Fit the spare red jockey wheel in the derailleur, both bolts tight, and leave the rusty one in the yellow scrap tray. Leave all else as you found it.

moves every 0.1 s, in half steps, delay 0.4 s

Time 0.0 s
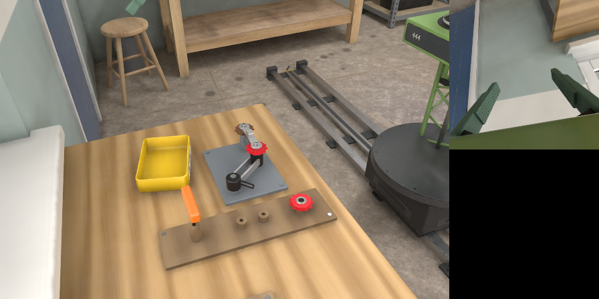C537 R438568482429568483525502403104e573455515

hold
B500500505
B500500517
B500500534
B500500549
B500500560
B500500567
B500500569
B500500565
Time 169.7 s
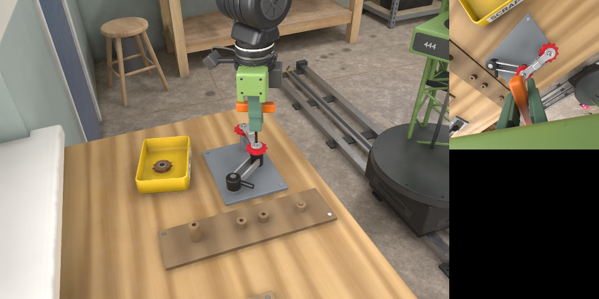C537 R508607399500600500524500597014e580474457

R500502500500516500500
R500502500500532500500
R500502500500546500500
R500502500500556500500
R500502500500562500500
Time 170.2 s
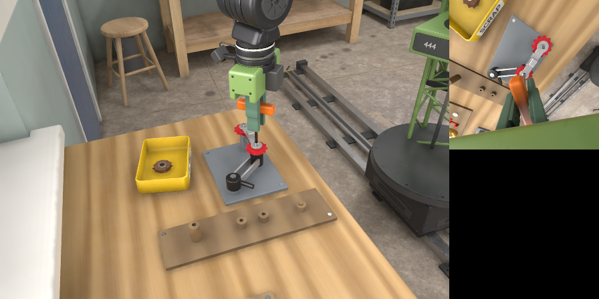C537 R508607399500600500546500589014e580474457

R500502500500564500500
R500502500500564500500
R500502500500562500500
R500502500500554500500
R500502500500544500500
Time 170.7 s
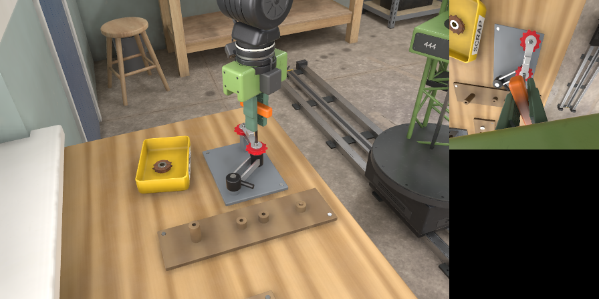C537 R508607399499600500581500559014e580474457

R500502500500526500500
R500502500500512500500
hold
hold
R500502500500492500500
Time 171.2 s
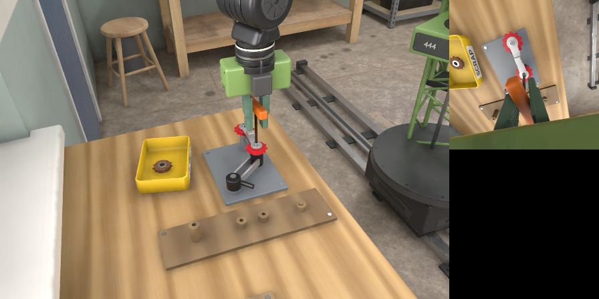C537 R508607399500600500598500520017e580474457

R500502500500478500500
R500502500500466500500
R500498500500460500500
R500490500500472500500
R498480499
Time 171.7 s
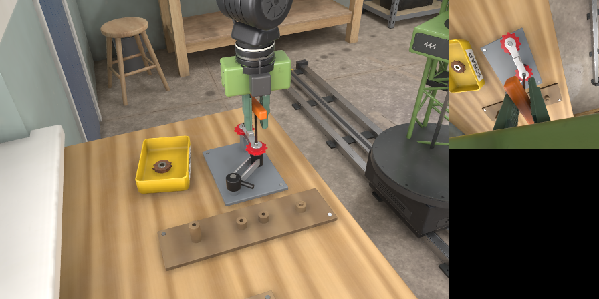C537 R508607399500600500598500519018e580474456

R494474490
R486474476
R468484450500504500500
R454498429500508500500
R448506416500508500500
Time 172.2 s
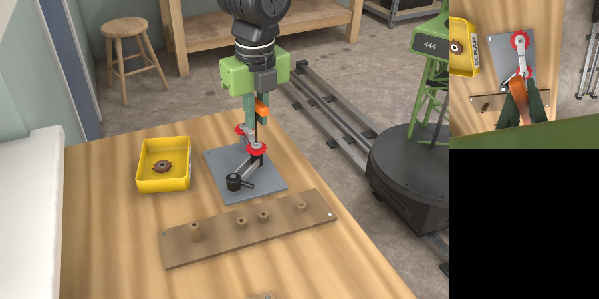C537 R508605399500600500590500543014e581473457

R446502416500508500500
R444504415500508500500
R444506415499508502500
R446506416499508502500
R450504420497508501500
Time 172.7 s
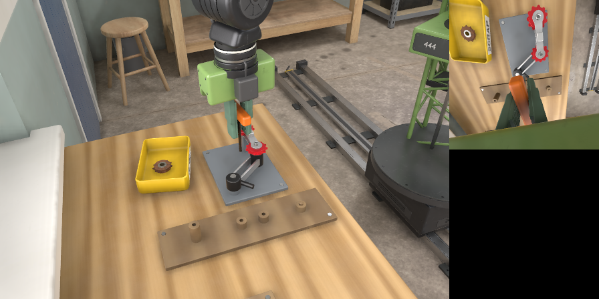C537 R499602385500600501592500539014e576483449

R459512434497506501500
R470516451499504502500
R481526472
R492534489
R496528498
